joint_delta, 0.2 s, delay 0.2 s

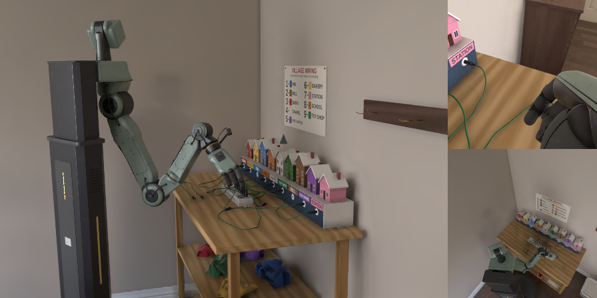R joints 60 18 130 -13 -112 59, 334 -463 136, 47 -9 -88, -45 -88 -14, 38, tips 20 17 139, 20 95 140, 8 53 89, -13 49 79. Torso joints 536. Base. Camera -1096 -1793 613, 70 69 -17, 70 -71 -2

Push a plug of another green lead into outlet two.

R571507374474585586501t500500500m500499500r500499500 B500500500
